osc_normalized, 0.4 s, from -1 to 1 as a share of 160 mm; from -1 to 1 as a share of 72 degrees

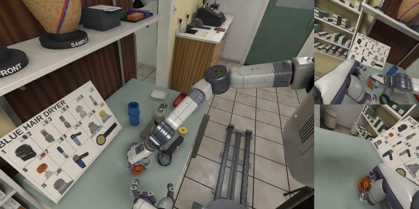R 581 155 15, 0 0 -100, 77 64 0, 25, tips 15 19 124, 15 75 126, 6 43 74, -10 40 66, -22 39 59. L 449 277 233, 30 -81 -50, -94 -35 0, 52, tips 15 -1 124, 15 -92 125, 6 -43 75, -10 -40 66, -22 -39 59. Base. Camera 364 458 688, 32 -70 -64, -90 -44 3

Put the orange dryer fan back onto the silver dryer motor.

[0.000, 0.000, 0.000, 0.000, 0.000, 0.000, 0.83, 0.005, 0.080, -0.014, 0.011, -0.081, -0.015, 0.000, 0.000, -0.021, 0.000, 0.000, -0.020, 0.004, 0.004, -0.015, 0.000, 0.000, 0.000, 0.000, 0.000, 0.000, -0.09, 0.000, 0.000, 0.000, 0.000, 0.000, 0.000, 0.000, 0.000, 0.000, 0.000, 0.000, 0.000, 0.000, 0.000, 0.000, 0.000, 0.000, 0.000]
